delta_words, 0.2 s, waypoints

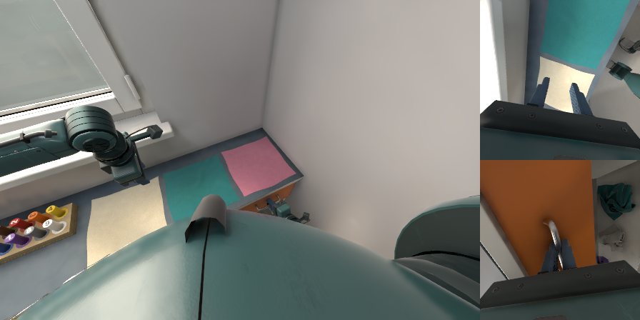R 131 713 316, -40 46 79, 21 89 -42, 10. L -271 397 263, -12 97 22, 44 25 -86, 41. Base. Head -8 52. Camera 1398, 0 79 61, 100 0 0

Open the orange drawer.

R right 3 down 1 near 6 tipaway 0 close 9 L right 0 B500500500
